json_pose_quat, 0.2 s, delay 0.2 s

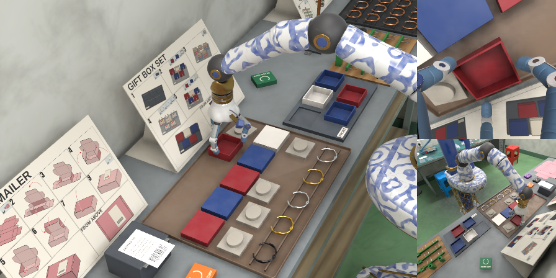R 659 42 47, 0 -1 -100, 87 50 0, 91, tips 0 -54 146, 46 26 147, -46 27 147. Base. Camera -44 1222 1172, 42 -65 -63, -86 -50 -6
{"arm": {"position": [0.659, 0.042, 0.047], "rotation": [0.003, 0.500, 0.866, -0.003], "gripper": 0.091, "thumb": [0.000, -0.054, 0.146], "index": [0.046, 0.026, 0.147], "middle": [-0.046, 0.027, 0.147]}, "base": [0.000, 0.000, 0.000]}

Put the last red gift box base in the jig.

{"arm": {"position": [0.658, 0.042, 0.029], "index": [0.047, 0.026, 0.147]}}
